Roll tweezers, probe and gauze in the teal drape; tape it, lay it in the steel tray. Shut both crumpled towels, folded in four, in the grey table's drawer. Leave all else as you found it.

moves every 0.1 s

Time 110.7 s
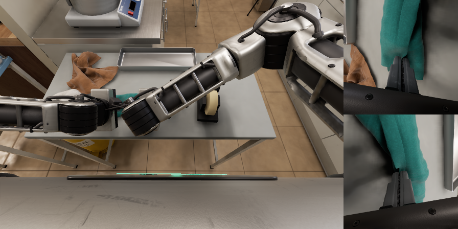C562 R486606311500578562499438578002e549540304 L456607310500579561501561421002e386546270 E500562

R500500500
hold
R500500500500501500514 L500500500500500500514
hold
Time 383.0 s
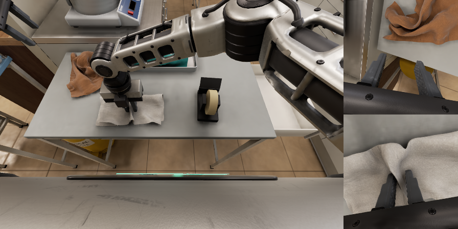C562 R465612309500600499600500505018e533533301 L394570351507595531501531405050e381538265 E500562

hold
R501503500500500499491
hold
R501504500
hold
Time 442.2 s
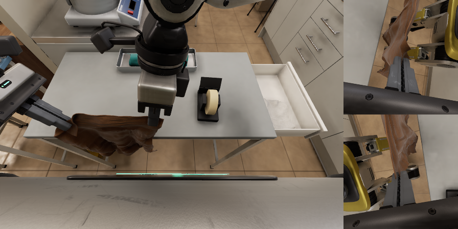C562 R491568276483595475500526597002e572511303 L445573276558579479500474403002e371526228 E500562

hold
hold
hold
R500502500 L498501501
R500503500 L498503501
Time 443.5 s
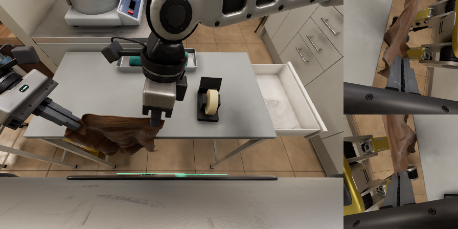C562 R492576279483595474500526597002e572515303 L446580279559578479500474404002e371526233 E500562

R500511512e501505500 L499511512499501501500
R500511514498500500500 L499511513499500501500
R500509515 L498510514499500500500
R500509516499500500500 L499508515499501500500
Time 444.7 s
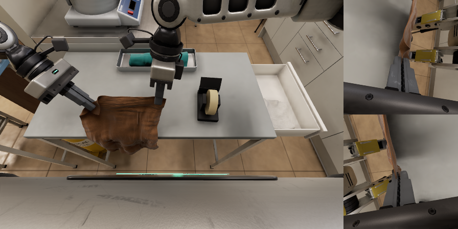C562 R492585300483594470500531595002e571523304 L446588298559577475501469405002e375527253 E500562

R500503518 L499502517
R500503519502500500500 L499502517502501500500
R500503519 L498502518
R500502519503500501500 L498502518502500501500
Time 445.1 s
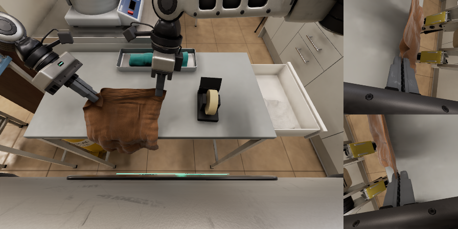C562 R492586308483594471500530595002e570524304 L446589305559577476500471404002e377527259 E500562

R500502519503500501500 L499502518503500501500
R500502519503500500500e494496501 L500501518503501500500
R500502519503500500500e495498501 L499501519503501500500
R500501519503500500500e495501501 L499501519503500501500
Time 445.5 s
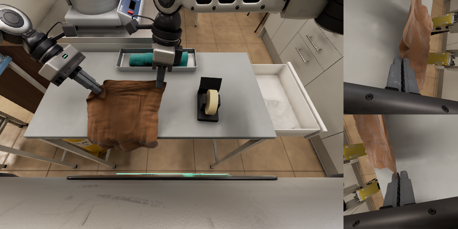C562 R491587316483595475500526597002e568524305 L446590313559578479500474403002e379528264 E500562

R500501518504500500500e495500501 L499501519504500501500
R500501519505500500500e497497500 L499501519505501500500
R500501519505500500500 L499501518505501500500e505500509
R500501518505500500500 L499501518505501500500e505497509
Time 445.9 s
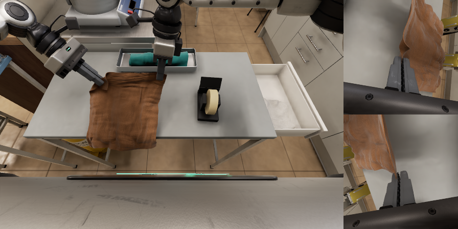C562 R491587324483597480500520598002e566523305 L446590321559579484500480402002e382528268 E500562

R500501517505500500500 L499501517505500501500
R501501516504500500500 L499501515505500501500
R500500513504501500500 L499500513504501500500
R500500511 L499500511503501500500
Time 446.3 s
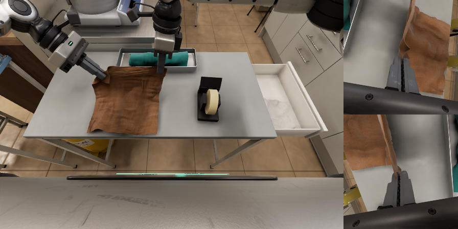C562 R491587330483598486500514599002e564523305 L446590328559580489500486401002e383527271 E500562

R500500509503500500500 L499500509503501501500
R500501507 L499501507
R500501505 L499501505502500500500
R500501504501500501500 L499501503
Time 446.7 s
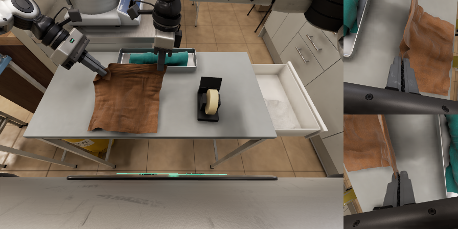C562 R491587333483598488500512599002e564523305 L446590331559580491500489401002e384528272 E500562

hold
R501500501501500500500 L499500501
hold
R500501501
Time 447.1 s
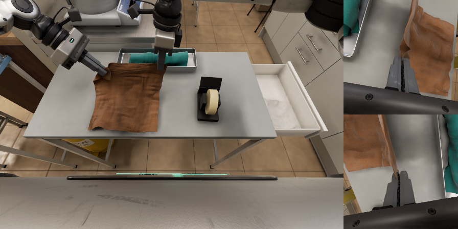C562 R491586333483598489500511599002e564523305 L446590331559580492501489401002e384528272 E500562

hold
R500501500501500500500 L499500499
R500500499502500500500 L499500498501501501500
R500500497 L498500498501502501500
R500500495503501500500 L498500496
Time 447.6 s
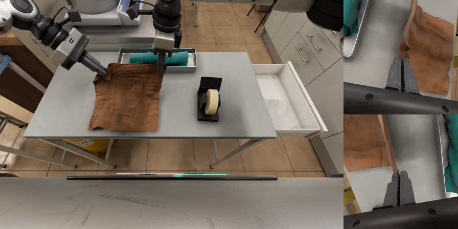C562 R491586332483598490499510599002e564522305 L445590331559581491500490401002e384528272 E500562

R500499494504501500500 L498499494501503500500
R499499492505500500500 L498499493502504500500
R498499489506500500500 L497499491502504501500
R498500487506500500500 L497500489502504501500
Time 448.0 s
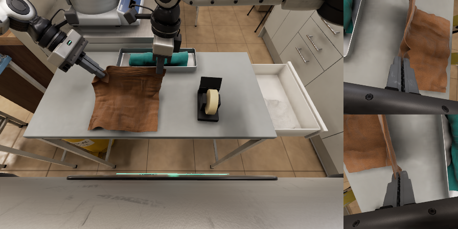C562 R491586328483598497500503600002e567520305 L445589328558581490496491400002e382527270 E500562

R498500486507500500500 L497500488502506501500
R497501486507500501500e503491499 L496501488503509501500
R497501486506500501500 L496501487503510502500
R497501486506500500500 L496501486503510502500
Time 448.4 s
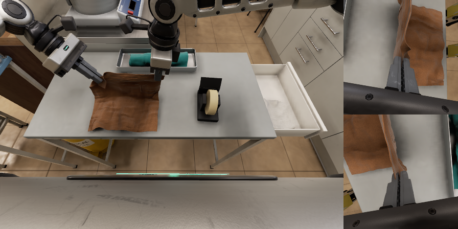C562 R490586322483598506500494600002e568517304 L444590322556582487485494401002e381527267 E500562

R496502485507500500500 L497502487503510502500
R496502485507500500500 L497502488503510503500
R497503486506500500500 L497502487502510504500
R497504486506500500500 L497503487501510506500
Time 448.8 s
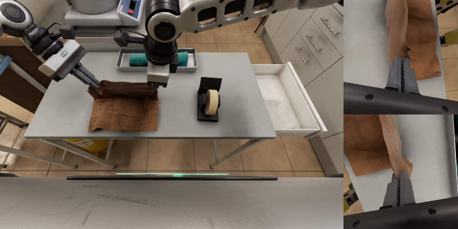C562 R488587316483597516500484599002e567515304 L443591316550585483471497404002e380527265 E500562

R497506486506500501500 L497505488500511507500
R497507486505500501500 L498505488500511507500
R497508486505500500500 L498505488500511507500
R497508487506500499500 L497506489500511507500
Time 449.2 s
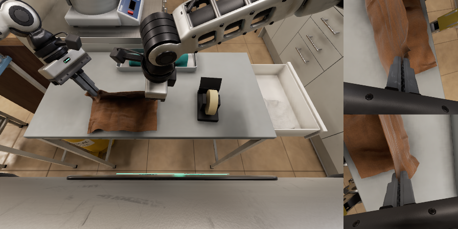C562 R487590310482595524501475597002e565515304 L442593311538589476457494410002e381527267 E500562

R498509488506500500500e490500501 L497506489500510508500
R498509488506500500500e489500501 L498506489500508510500
R498508488506500500500e488502501 L499507489499507511500
R499509488506500500500 L499508490499507511500e507496512
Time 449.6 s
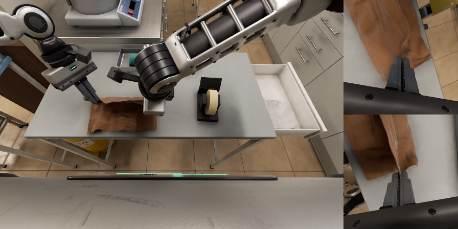C562 R486594304483593533500467594002e560516305 L441596306521593471447486417002e383526270 E500562

R499510488506500500500 L499508491499508511500e509496514
R499510489506499500500 L499507491499507511500e509497513
R499510490506500500500 L499508491499505511500
R499510491506500500500 L499508492499504511500
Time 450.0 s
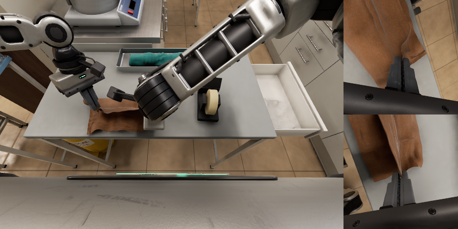C562 R486598300482590540500459591002e554519305 L441599302504595469442477422002e386524276 E500562

R499509492506500499500 L499507494499503510500
R500508493505500499500 L499507495499502508500
R500506494504500500500 L500506496500502506500
R500504496503500500500 L500504497500502505500
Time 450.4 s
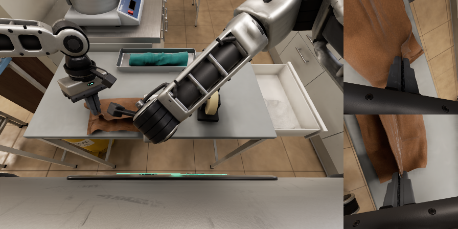C562 R485602296483586548500451587002e549522305 L440602300489594468442468425002e390525280 E500562

R500503498 L500503498
R500503499501500500500 L500502498499500502500
R500501499
hold
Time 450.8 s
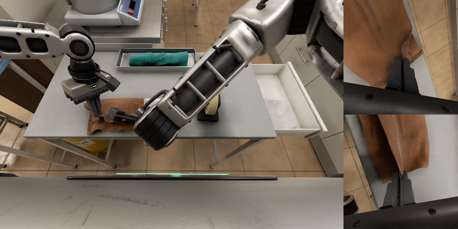C562 R485603295483585550500450586002e548523305 L440603299485593467443465426002e391525282 E500562

hold
hold
R500501500501500500500 L499500498
L499500496500500501500
R499502499501500500500 L498501494501500502500
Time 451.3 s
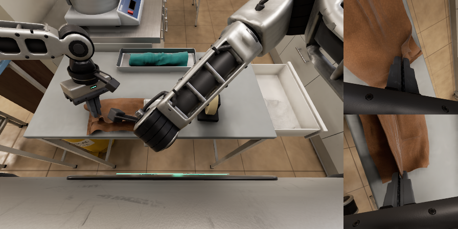C562 R485603295482585550500449586002e547524305 L440603298485593467443465425002e391525281 E500562

R499503499502500500500 L498501493501501502500
R499504499503500500500 L498502493501500502500
R499504499503500500500 L498503495500500503500
R499506498503500500500 L498505496500500503500
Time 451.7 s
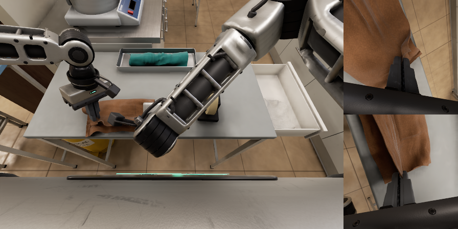C562 R485605295482583553500446584002e545525305 L439604295481593469444464425002e391526281 E500562

R499507499503500500500 L499507497501500503500
R499505499503500500500 L499507497
R500504500 L499505499500500502500
R500503500501500499500
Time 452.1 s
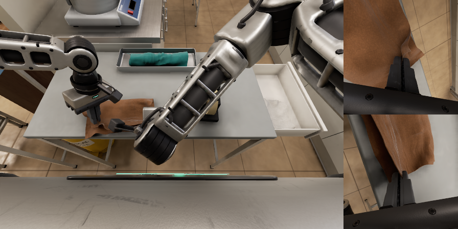C562 R484607294482581556500443582002e542528304 L439607294478593470446463425002e392527282 E500562

hold
hold
hold
R501500500500500500510 L500500500500500500510
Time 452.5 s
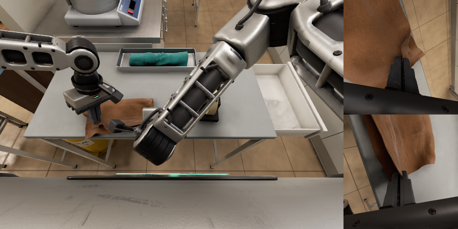C562 R484608294483581556499443582002e542528304 L439607294478593469446462425002e392527282 E500562

R501500500500500500507 L500500500500500500509
hold
hold
R499499500500500500497
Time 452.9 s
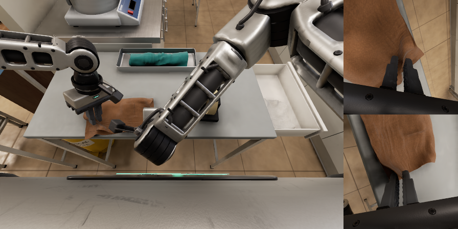C562 R485608294483581556499443582008e542528304 L439607294478593469446462425011e392527282 E500562

hold
R500500500501500500507
hold
hold
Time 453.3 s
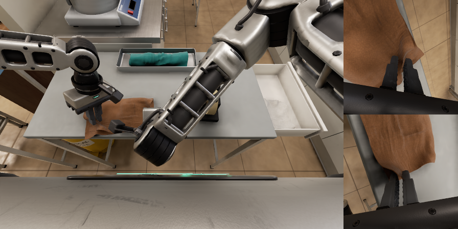C562 R484607294483580557499442581008e542528304 L439607294478593469446462425011e392527282 E500562

R500500500499500500497
hold
hold
R500500500500500500507
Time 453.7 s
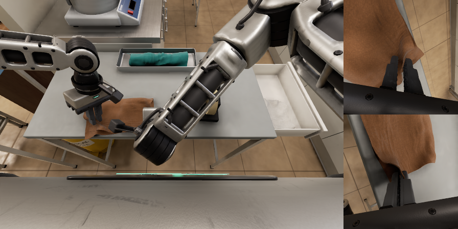C562 R484607294483581556499443582002e542528304 L439607294478593469446462425011e392527282 E500562

hold
hold
R500500500500500500497
hold
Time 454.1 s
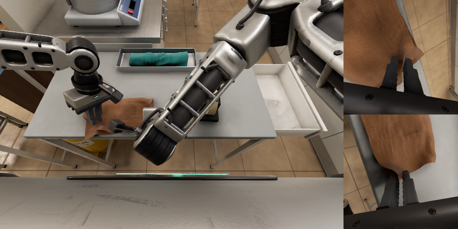C562 R484607294483581556499443582002e542528304 L439607294478593469446462425011e392527282 E500562

R500500500500500500507
hold
hold
R500500500500500500505 L500500500500500500509
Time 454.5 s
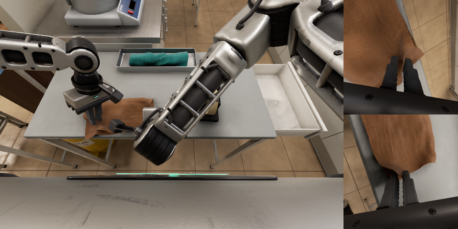C562 R484607294483581556499443582008e542528304 L439607294478593469446462425011e392527282 E500562

hold
hold
hold
R500500500500500500505 L500500500500500500510
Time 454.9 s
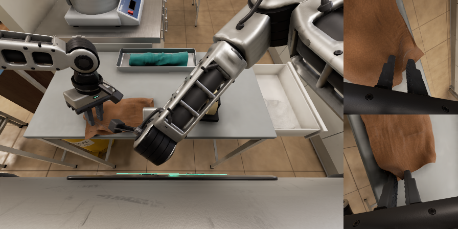C562 R484607294483581556499443582013e542528304 L439607294478593469446462425020e392527282 E500562

hold
hold
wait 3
R501498498 L501498501
R502495495 L502495502
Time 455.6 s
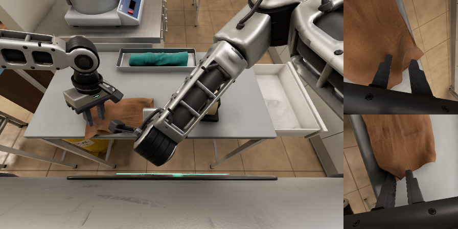C562 R485607294483581556499443582018e542528304 L439606294478593469446462425030e392527282 E500562

R502491492 L503492503
R503488491e496492499 L503489504
R502486492 L502486504
R501485494498500500500 L501485503
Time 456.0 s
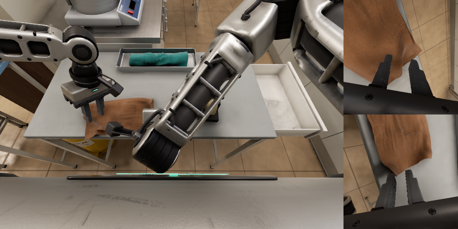C562 R486601290483581556499443582018e541525304 L440601296478593470446462425030e392525282 E500562

R501485496496500500500 L500486503
R501484497495500500500 L499485504e498490498
R500484497494500501500 L498485503
R500484498495500501500 L498486502
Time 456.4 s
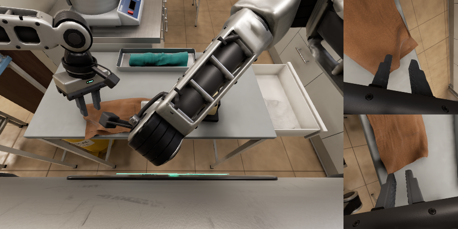C562 R486594289482585549500450587018e546520305 L440594297478593469446462425030e392521282 E500562

R500487499496501500500 L498489502
R500492499 L498493502
R500496500499500500500 L499497501
R500499500 L500499500
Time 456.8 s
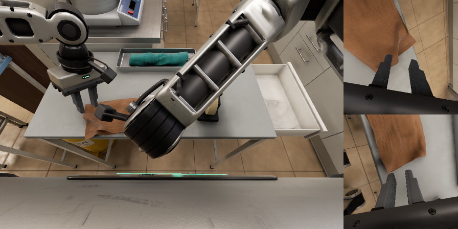C562 R486591288482587547500452588018e548518305 L439592298478593469446462425030e391520281 E500562

hold
hold
R499500501499501500532 L498499500501500499500
R499500501499502500500 L497498500
R498499502498504501500 L495497500501499498500
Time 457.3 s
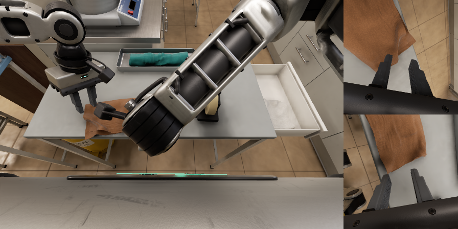C562 R486591288483587546502453588050e548518305 L439591298479593470446464424030e390520280 E500562

R497499503497507502500 L493496501502498498500
R496498504496509503500 L490494501502497497500
R494498504495511503500 L488492501503496495500
R493499505494513503500 L486491501503496494500
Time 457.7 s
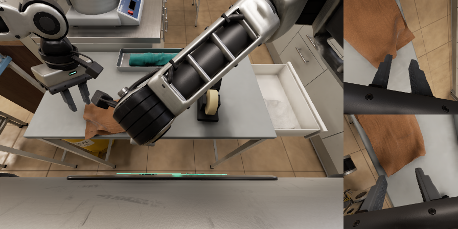C562 R484590290486589543515459590050e549520305 L434588298485595473447469421030e385519273 E500562

R492499506493514504500 L484490501504496494500
R492499506493515504500 L484490501504495494500
R492499505493515504500 L485490501504495494500
R490499505493515504500e498504500 L485489502504495494500
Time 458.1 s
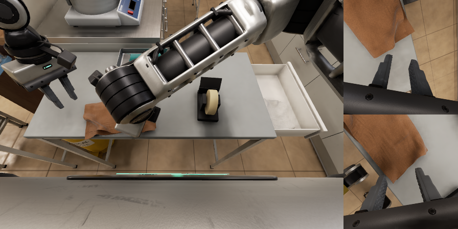C562 R480590293489593536538471588050e549524305 L427584299496597478451479416030e378520261 E500562

R490500506493515504500 L485489502504495495500
R490500506493515504500 L486490501503495494500
R490500506493515504520 L486490501503495494500
R489500505493515503500 L486490501504495495500
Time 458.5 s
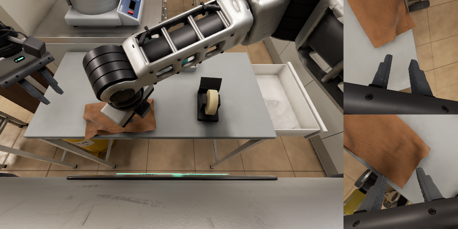C562 R476590295491596527559483579068e548527305 L421579299507598484456488411030e374521251 E500562

R489501505494516502500 L487490501503495495500
R489502505494516502500 L487490501503495496500
R489504505494516501500 L487490500502494497500
R489505505494516500500 L488490500502494498500
